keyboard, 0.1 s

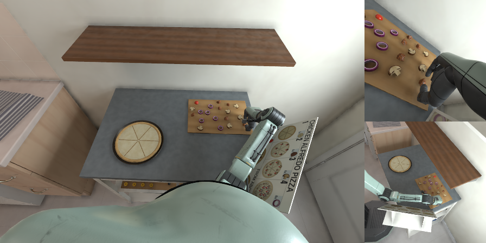R 366 751 535, 0 100 2, 10 -2 99, 16, tips 22 32 129, 23 81 130, 8 52 90, -14 48 79. Base. Head 26 54. Camera 772, 0 81 59, 100 0 0

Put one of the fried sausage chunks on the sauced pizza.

> f6 x1
